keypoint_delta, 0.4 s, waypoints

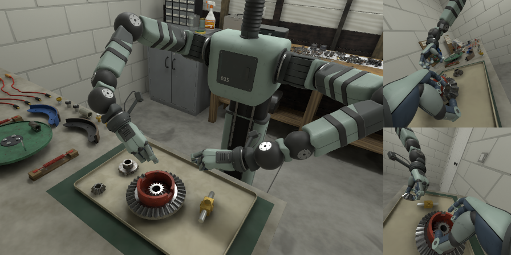R -84 433 508, 50 86 15, 42 -9 -90, 32, tips 13 9 93, 13 70 95, 5 36 62, -8 34 55. L 54 476 527, -36 83 43, 93 35 11, 21, tips 13 -16 91, 14 -62 92, 5 -37 53, -8 -36 47. Base. Camera 572, 3 55 84, 100 -5 0

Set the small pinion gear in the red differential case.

R467508525578445494547455476t500499500i500501499m500500501r500500501 L496489486424427545458432532t500495498i501506498m500500501r500500500 B500500500
